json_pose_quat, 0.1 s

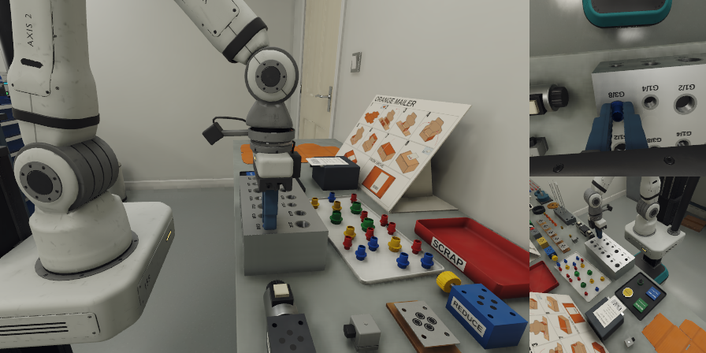R 393 -62 894, -1 0 -100, -3 100 0, 12. Base. Camera 350 -456 1114, 8 94 -34, 100 -8 1
{"arm": {"position": [0.393, -0.062, 0.894], "rotation": [0.003, 0.017, -1.000, 0.000], "gripper": 0.012}, "base": [0.000, 0.000, 0.000]}

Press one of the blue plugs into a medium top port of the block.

{"arm": {"gripper": 0.022}}
